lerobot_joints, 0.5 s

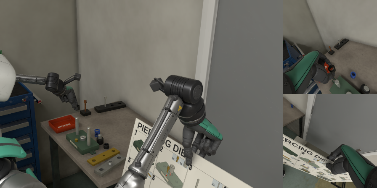R joints 111 76 -64 90 87 -105 12, 443 -439 403, -18 -1 -98, 98 2 -18, 0, tips 15 39 124, 24 49 125, 6 52 124, -10 43 56, -22 42 51. L joints 110 79 -110 112 46 -70 112, 544 416 158, 35 -14 -93, -46 -89 -5, 10, tips 15 -30 124, 16 -66 125, 7 -45 63, -10 -43 56, -22 -42 51. Torso joints 260. Base. Camera -98 -944 907, 55 73 -42, 81 -58 4
{"right_j1.pos": 111.5, "right_j2.pos": 75.7, "right_j3.pos": -63.7, "right_j4.pos": 90.0, "right_j5.pos": 87.3, "right_j6.pos": -105.3, "right_j7.pos": 12.1, "right_grip.pos": 0, "right_thumb_x.pos": 15.3, "right_thumb_y.pos": 38.8, "right_thumb_z.pos": 123.9, "right_index_x.pos": 24.2, "right_index_y.pos": 49.4, "right_index_z.pos": 125.4, "right_middle_x.pos": 6.4, "right_middle_y.pos": 51.7, "right_middle_z.pos": 124.4, "right_ring_x.pos": -10.2, "right_ring_y.pos": 42.8, "right_ring_z.pos": 56.1, "right_little_x.pos": -21.9, "right_little_y.pos": 41.8, "right_little_z.pos": 50.7, "left_j1.pos": 109.6, "left_j2.pos": 79.5, "left_j3.pos": -109.6, "left_j4.pos": 111.6, "left_j5.pos": 45.9, "left_j6.pos": -70.3, "left_j7.pos": 111.8, "left_grip.pos": 11, "left_thumb_x.pos": 14.8, "left_thumb_y.pos": -29.6, "left_thumb_z.pos": 123.9, "left_index_x.pos": 15.9, "left_index_y.pos": -65.6, "left_index_z.pos": 125.3, "left_middle_x.pos": 6.8, "left_middle_y.pos": -44.5, "left_middle_z.pos": 63.0, "left_ring_x.pos": -10.1, "left_ring_y.pos": -42.7, "left_ring_z.pos": 56.1, "left_little_x.pos": -21.8, "left_little_y.pos": -41.7, "left_little_z.pos": 51.1, "t1.pos": 259.8, "forward.pos": 0.0, "left.pos": 0.0, "turn_left.pos": 0.0}

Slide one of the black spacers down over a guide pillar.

{"right_j1.pos": 111.6, "right_j2.pos": 75.5, "right_j3.pos": -63.6, "right_j4.pos": 89.9, "right_j5.pos": 87.3, "right_j6.pos": -105.6, "right_j7.pos": 12.1, "right_grip.pos": 0, "right_thumb_x.pos": 24.6, "right_thumb_y.pos": 74.0, "right_thumb_z.pos": 104.8, "right_index_x.pos": 16.3, "right_index_y.pos": 26.8, "right_index_z.pos": 112.6, "right_middle_x.pos": 4.6, "right_middle_y.pos": 37.4, "right_middle_z.pos": 116.5, "right_ring_x.pos": -10.6, "right_ring_y.pos": 42.3, "right_ring_z.pos": 55.9, "right_little_x.pos": -21.3, "right_little_y.pos": 41.0, "right_little_z.pos": 51.4, "left_j1.pos": 108.4, "left_j2.pos": 80.5, "left_j3.pos": -108.8, "left_j4.pos": 118.0, "left_j5.pos": 44.3, "left_j6.pos": -72.6, "left_j7.pos": 114.0, "left_grip.pos": 0, "left_thumb_x.pos": 15.8, "left_thumb_y.pos": -36.6, "left_thumb_z.pos": 121.9, "left_index_x.pos": 16.2, "left_index_y.pos": -58.1, "left_index_z.pos": 123.2, "left_middle_x.pos": 6.8, "left_middle_y.pos": -44.6, "left_middle_z.pos": 62.9, "left_ring_x.pos": -10.3, "left_ring_y.pos": -42.9, "left_ring_z.pos": 55.9, "left_little_x.pos": -21.4, "left_little_y.pos": -41.7, "left_little_z.pos": 51.0, "t1.pos": 259.9, "forward.pos": 0.1, "left.pos": 0.2, "turn_left.pos": 0.0}
